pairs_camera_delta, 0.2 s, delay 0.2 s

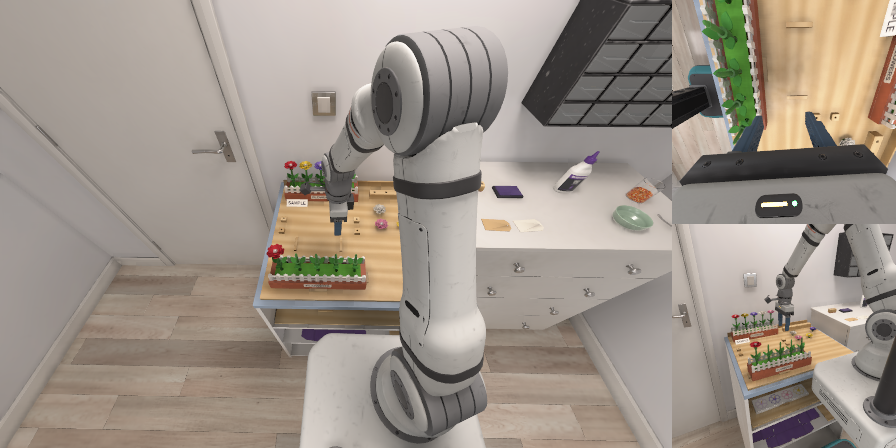R 3 -3 773, -1 61 79, -5 -79 61, 60. Base. Head 2 51. Camera 793, 0 -63 -78

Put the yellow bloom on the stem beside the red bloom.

position x=+89 y=-15 z=+52 rotation rx=-0.6 ry=+4.8 rz=+5.2 | base forward=+0 left=+0 turn_left=+0.0 | head pan=-0.2 tilt=-0.1
